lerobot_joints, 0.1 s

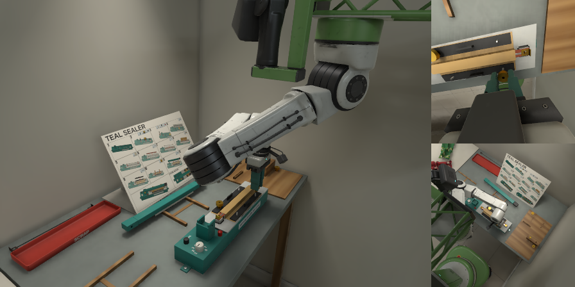R joints -57 65 113 136 -57 -93 -83, 545 -73 107, 0 0 -100, 0 -100 0, 23. Torso joints 481. Base. Camera 208 762 617, 49 -79 -37, -84 -54 3
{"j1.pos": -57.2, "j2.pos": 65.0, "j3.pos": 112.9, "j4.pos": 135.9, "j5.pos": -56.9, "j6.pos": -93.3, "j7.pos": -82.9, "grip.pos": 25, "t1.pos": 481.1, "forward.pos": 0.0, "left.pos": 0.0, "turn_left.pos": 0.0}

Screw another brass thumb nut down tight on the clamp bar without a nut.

{"j1.pos": -57.3, "j2.pos": 64.9, "j3.pos": 113.2, "j4.pos": 135.7, "j5.pos": -56.6, "j6.pos": -93.0, "j7.pos": -82.7, "grip.pos": 0, "t1.pos": 480.9, "forward.pos": -0.1, "left.pos": 0.0, "turn_left.pos": 0.0}
